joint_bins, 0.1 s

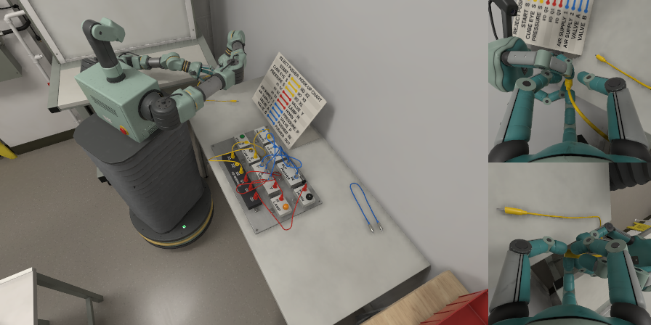R joints 88 11 -91 50 -107 124 75, 542 -55 106, -43 20 -88, -16 94 30, 10, tips 0 -13 131, 10 5 131, -14 6 131. L joints 53 36 -66 112 -136 35 -122, 536 -35 119, 44 -84 -33, -82 -22 -52, 29, tips 0 23 147, 20 -11 147, -20 -10 146. Torso joints 326. Base. Camera -372 -865 1044, 47 33 -82, 58 -82 0

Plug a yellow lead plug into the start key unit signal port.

128 128 128 128 128 128 128 0 128 128 128 128 128 128 128 128 128 128 128 128 128 128 128 128 19 128 122 128 123 131 128 133 131 128 128 128 128 128
